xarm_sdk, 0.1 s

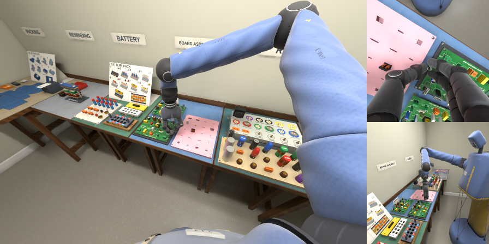R 646 -13 887, 0 0 -100, 2 100 0, 0, tips 0 -12 177, 15 8 178, -15 10 178. Base. Head -7 43. Camera 139 -14 1424, 72 -9 -69, -12 -99 0
arm.set_servo_cartesian([645.6, -13.1, 886.6, -179.7, -0.3, 178.9])
arm.set_gripper_position(0)
arm.move_thumb(0.0, -12.1, 176.6)
arm.move_index(15.2, 7.6, 178.1)
arm.move_middle(-15.2, 9.6, 178.3)
base.move(0.0, 0.0, 0.0)
head.move(-7.1, 42.9)

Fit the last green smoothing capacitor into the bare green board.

arm.set_servo_cartesian([654.5, 8.9, 883.5, -180.3, 0.2, 161.6])
arm.move_thumb(0.0, -11.4, 176.4)
arm.move_index(15.2, 6.6, 178.2)
arm.move_middle(-15.2, 8.0, 177.8)
head.move(-7.0, 43.0)
